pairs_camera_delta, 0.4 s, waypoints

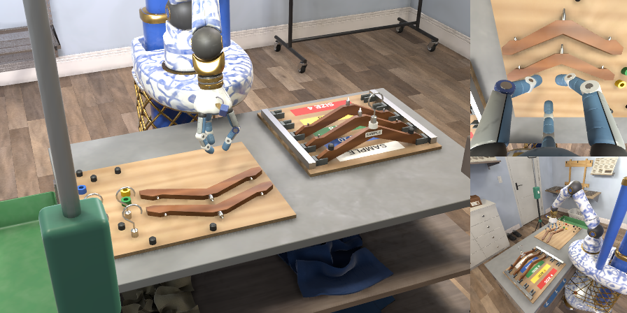R -45 -28 1604, 8 92 38, -98 0 21, 42, tips 0 -21 146, 19 10 147, -39 22 146. Base. Camera 921, -2 -86 -51

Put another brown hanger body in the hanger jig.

position x=-33 y=+24 z=-3 rotation rx=+8.3 ry=-1.6 rz=+2.2 grip=+1 index index_x=+1 index_y=-1 index_z=-1 middle middle_x=+0 middle_y=+0 middle_z=+0 | base forward=+0 left=+0 turn_left=+0.0
